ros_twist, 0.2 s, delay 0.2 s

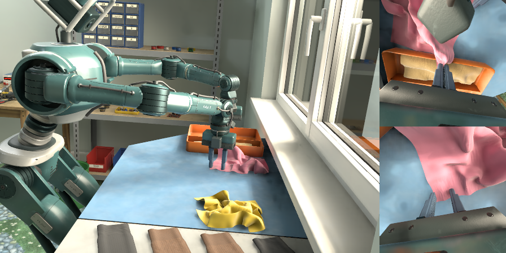R 560 2 754, 1 1 -100, 96 -27 1, 33. L 586 158 814, 1 -1 -100, -100 4 -1, 2. Base. Camera 520 -1227 1242, -5 96 -28, 100 7 6

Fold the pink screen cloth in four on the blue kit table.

right_twist: {linear: {x: -0.006, y: 0.001, z: 0.000}, angular: {x: 0.00, y: 0.00, z: 0.00}}
right_gripper: {position: 0.020}
left_twist: {linear: {x: 0.000, y: 0.000, z: 0.000}, angular: {x: 0.00, y: 0.00, z: 0.00}}
left_gripper: {position: 0.001}
cmd_vel: {linear: {x: 0.000, y: 0.000}, angular: {z: 0.00}}
